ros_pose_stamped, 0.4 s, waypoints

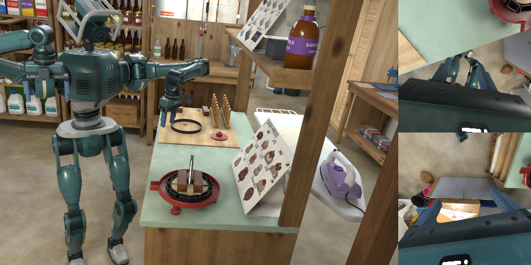R 373 -239 408, 0 0 -100, 26 97 0, 110. L 354 242 240, -8 -6 -99, 43 -90 2, 57. Base. Camera 1523 -400 798, -75 52 -41, 54 84 9
right_pose: {position: {x: 0.3726, y: -0.2389, z: 0.4084}, orientation: {x: -0.130, y: -0.991, z: 0.001, w: 0.001}}
right_gripper: {position: 0.1100}
left_pose: {position: {x: 0.3540, y: 0.2417, z: 0.2401}, orientation: {x: 0.974, y: 0.219, z: -0.048, w: 0.022}}
left_gripper: {position: 0.0568}
base: {forward: 0.0000, left: 0.0000, turn_left: 0.000}

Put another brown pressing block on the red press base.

right_pose: {position: {x: 0.3723, y: -0.2388, z: 0.4086}, orientation: {x: -0.130, y: -0.991, z: 0.002, w: 0.001}}
left_pose: {position: {x: 0.2803, y: 0.3263, z: 0.2047}, orientation: {x: 0.904, y: 0.416, z: -0.089, w: 0.047}}
left_gripper: {position: 0.0608}
